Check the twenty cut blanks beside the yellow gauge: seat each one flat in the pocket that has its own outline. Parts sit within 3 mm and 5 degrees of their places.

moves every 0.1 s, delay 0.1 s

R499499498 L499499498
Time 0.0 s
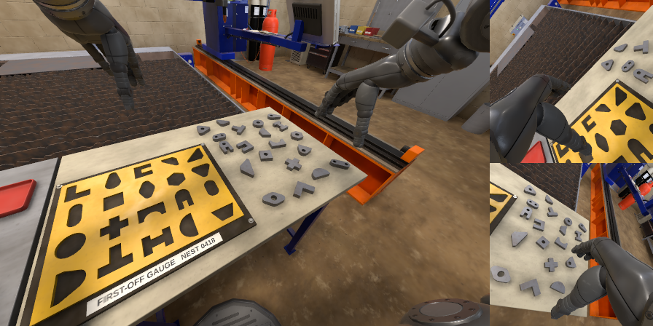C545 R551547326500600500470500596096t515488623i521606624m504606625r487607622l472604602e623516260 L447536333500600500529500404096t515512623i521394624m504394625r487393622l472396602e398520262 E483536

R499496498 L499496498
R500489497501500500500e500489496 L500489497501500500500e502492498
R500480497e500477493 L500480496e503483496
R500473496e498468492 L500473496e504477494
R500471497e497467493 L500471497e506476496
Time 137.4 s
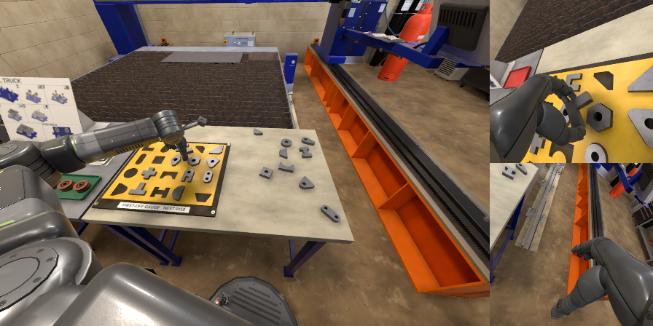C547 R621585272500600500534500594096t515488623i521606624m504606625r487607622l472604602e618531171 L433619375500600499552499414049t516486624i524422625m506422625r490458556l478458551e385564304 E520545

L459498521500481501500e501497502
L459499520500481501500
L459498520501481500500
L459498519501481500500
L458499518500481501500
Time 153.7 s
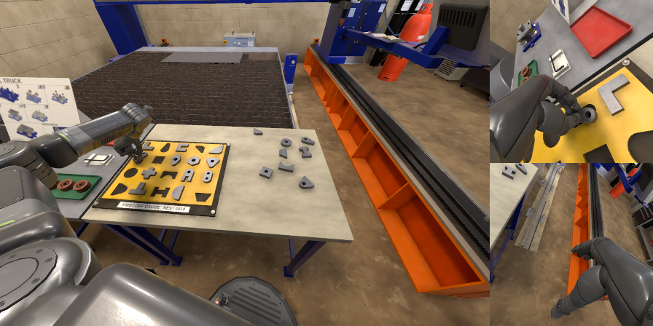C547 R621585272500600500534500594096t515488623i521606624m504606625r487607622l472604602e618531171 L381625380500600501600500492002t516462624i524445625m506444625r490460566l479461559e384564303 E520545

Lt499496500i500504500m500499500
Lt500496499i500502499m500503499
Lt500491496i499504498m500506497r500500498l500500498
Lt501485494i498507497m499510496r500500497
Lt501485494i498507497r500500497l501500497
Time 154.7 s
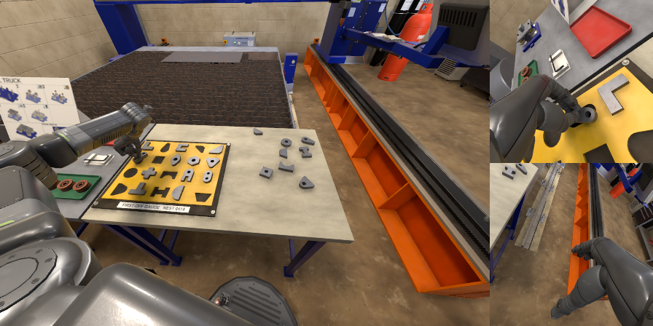C547 R621585272500600500534500594096t515488623i521606624m504606625r487607622l472604602e618531171 L381624379500600500600500491000t515458623i524447625m506446624r490460563l479461557e384564302 E520545

L501480500500510500500i500484500m500484501r500500502l500500502
L502489500500513501500i499493499r500500502
L501496500500515501500r500500502l500500501
L501500501500516500500
L500500501500516499500
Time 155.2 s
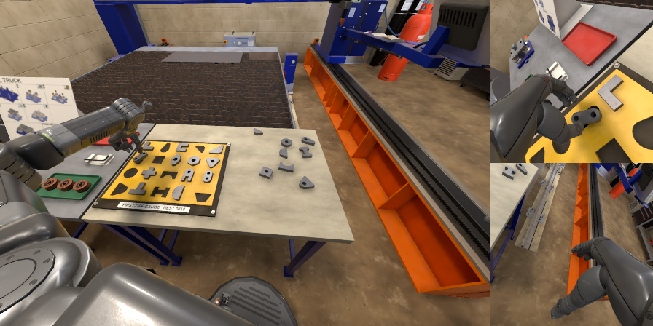C547 R621585272500600500534500594096t515488623i521606624m504606625r487607622l472604602e618531171 L381618380499600500596500471037t515479624i524427625m506427625r490460566l479461559e381561298 E520545

L501500501500516500500
L501502501500515500500
L501507501500514500500
L501509501500510500500
hold
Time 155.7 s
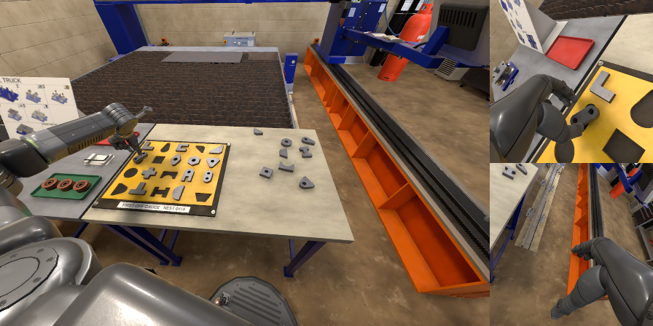C547 R621585272500600500534500594096t515488623i521606624m504606625r487607622l472604602e618531171 L381620380500600500584500446037t515479624i524427625m506427625r490460566l479461560e377560293 E520545

L500501500500501500500
hold
hold
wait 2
L502500501
L503500501
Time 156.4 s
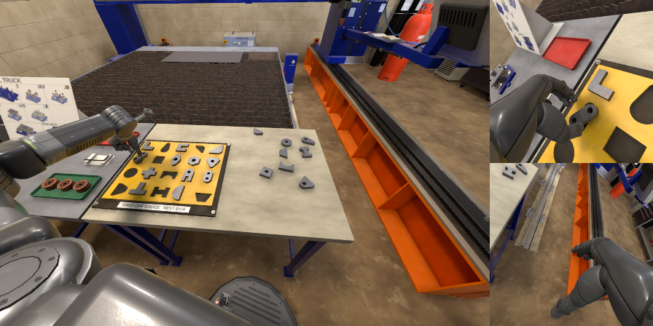C547 R621585272500600500534500594096t515488623i521606624m504606625r487607622l472604602e618531171 L381621380500600500583500445037t515479624i524427625m506427625r490460566l479461560e377560292 E520545

hold
hold
hold
L501507501501498500500
L501514500501497500500
L501514500
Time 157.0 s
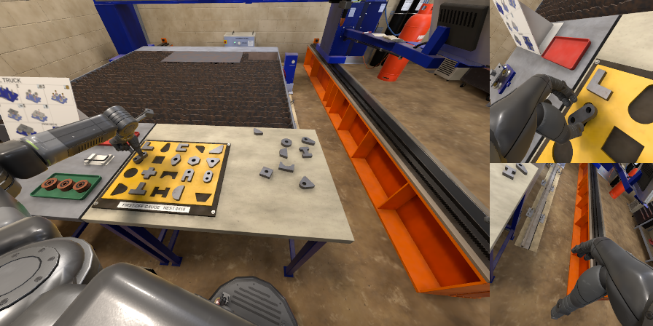C547 R621585272500600500534500594096t515488623i521606624m504606625r487607622l472604602e618531171 L382622380500600500584500445038t515479624i524427625m506427625r490460566l479461560e377560292 E520545

L501510501500499500500
hold
L501501500
hold
hold
